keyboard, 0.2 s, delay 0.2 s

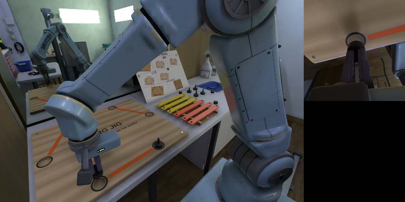R -166 325 258, 0 100 0, 83 0 55, 6. Base. Camera 399, -1 44 90, 100 3 0

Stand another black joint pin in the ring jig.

> d1 f9 s2 x6
